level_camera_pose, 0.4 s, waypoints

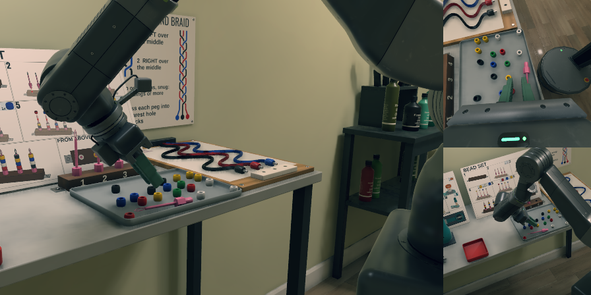R -118 214 746, 49 79 37, 59 0 -81, 18. Camera 272, 1 20 98, 100 -3 0
R471554437549579537559500419018

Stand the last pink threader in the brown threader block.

R478557434550580534556500417018
